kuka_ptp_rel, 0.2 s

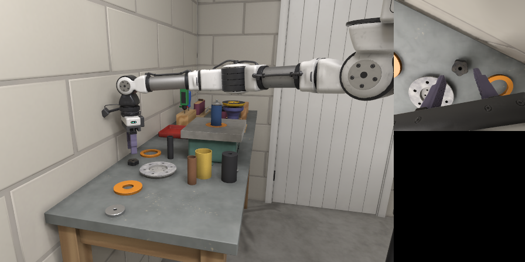R joints 14 85 -91 44 88 -86 -30, 926 92 66, 0 0 -100, 86 -51 0, 54. Torso joints 667. Base. Camera 205 700 377, 56 -78 -26, -81 -58 0

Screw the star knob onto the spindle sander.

PTP_REL {A1 -0.77, A2 -0.85, A3 -1.97, A4 -1.67, A5 1.05, A6 1.99, A7 -0.83}
